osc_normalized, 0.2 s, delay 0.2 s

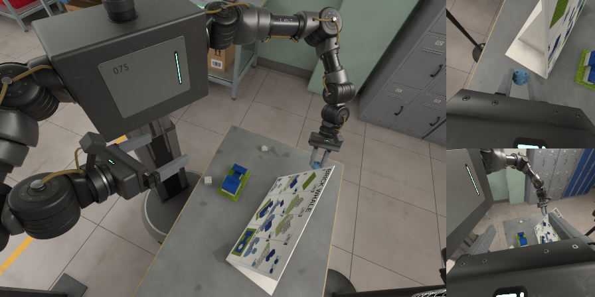R 337 -79 1329, -19 93 -31, 94 26 22, 110. L 483 455 947, 35 -47 -81, -80 -60 0, 30. Base. Camera 620 -146 1715, -45 36 -82, 60 80 3

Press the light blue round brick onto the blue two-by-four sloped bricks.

[0.000, 0.000, 0.000, 0.000, 0.000, 0.000, -1.00, -0.191, -0.228, 0.019, 0.006, 0.008, -0.015, 1.00, 0.000, 0.000, 0.000]
